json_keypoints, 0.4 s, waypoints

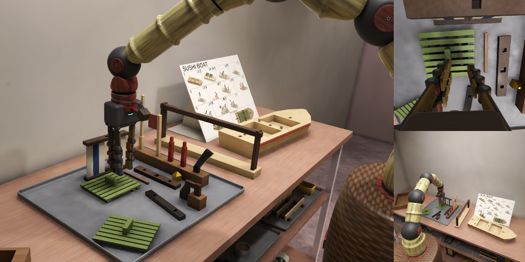R 742 128 79, 0 0 -100, -21 -98 0, 32. Camera 133 919 562, 42 -84 -35, -88 -47 8
{"arm": {"points": [742.0, 127.5, 199.2, 747.4, 153.1, 79.2, 736.5, 102.4, 79.1]}}

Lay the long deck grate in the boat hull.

{"arm": {"points": [759.5, 142.3, 206.1, 764.5, 167.8, 86.2, 754.1, 117.1, 86.1]}}
